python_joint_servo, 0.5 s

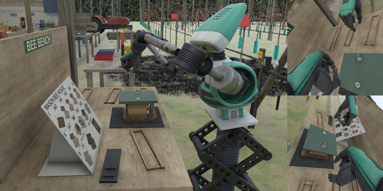R joints 71 55 -21 100 99 -103 -26, 474 -259 227, 0 0 -100, 40 92 0, 21, tips 15 22 125, 15 72 126, 6 43 74, -10 40 66, -21 39 59. L joints 131 31 -96 97 106 -62 20, 502 -27 252, 0 0 -100, -67 75 0, 3, tips 18 -34 106, 18 -58 108, 6 -45 62, -10 -42 56, -22 -42 51. Torso joints 204. Base. Camera 500 1271 547, -4 -95 -30, -100 5 0
right.servo_j([1.235, 0.958, -0.370, 1.752, 1.729, -1.796, -0.449])
right.gripper.move(0.021)
right.move_thumb(0.015, 0.022, 0.125)
right.move_index(0.015, 0.072, 0.126)
right.move_middle(0.006, 0.043, 0.074)
right.move_ring(-0.010, 0.040, 0.066)
right.move_little(-0.021, 0.039, 0.059)
left.servo_j([2.292, 0.543, -1.671, 1.688, 1.849, -1.083, 0.350])
left.gripper.move(0.003)
left.move_thumb(0.018, -0.034, 0.106)
left.move_index(0.018, -0.058, 0.108)
left.move_middle(0.006, -0.045, 0.062)
left.move_ring(-0.010, -0.042, 0.056)
left.move_little(-0.022, -0.042, 0.051)
torso.move(0.204)
base.move(0.000, 0.000, 0.000)

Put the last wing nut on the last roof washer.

right.servo_j([1.225, 0.960, -0.369, 1.752, 1.728, -1.791, -0.454])
right.move_middle(0.006, 0.044, 0.074)
right.move_little(-0.022, 0.039, 0.060)
left.servo_j([2.056, 0.583, -1.491, 1.594, 2.129, -1.227, -0.467])
left.gripper.move(0.000)
left.move_thumb(0.018, -0.037, 0.104)
left.move_index(0.019, -0.053, 0.105)
left.move_middle(0.006, -0.044, 0.063)
left.move_ring(-0.010, -0.043, 0.056)
left.move_little(-0.021, -0.042, 0.051)
torso.move(0.206)
